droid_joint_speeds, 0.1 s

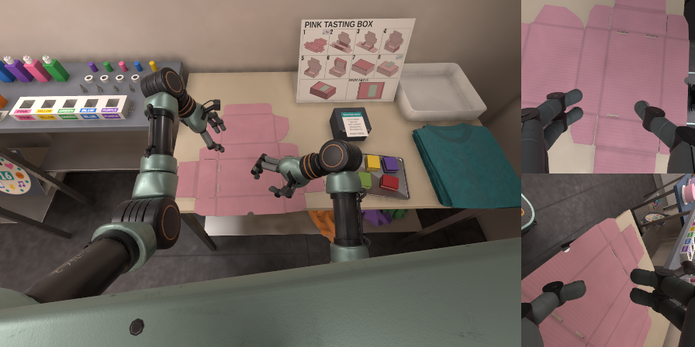R joints -6 -8 119 35 -98 -47, 420 -57 159, 20 67 -71, 50 56 66, 45, tips 0 -32 130, 12 30 130, -12 30 130. L joints 35 -10 70 18 -102 9, 595 57 153, 0 -43 -90, -100 0 0, 60, tips 0 40 146, 12 -38 147, -12 -37 146. Torso joints 803. Base. Camera 124 -12 746, 48 -6 -87, -13 -99 0

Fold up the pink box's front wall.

[0.10, 0.04, -0.14, 0.04, 0.03, 0.03, 0.64, 0.000, 0.000, 0.000, 0.000, 0.000, 0.000, 0.000, 0.000, 0.000, 0.12, 0.02, -0.26, 0.02, 0.11, -0.02, 0.52, 0.000, 0.000, 0.000, 0.000, 0.000, 0.000, 0.000, 0.000, 0.000, 0.000, -0.145, 0.091, -0.30]
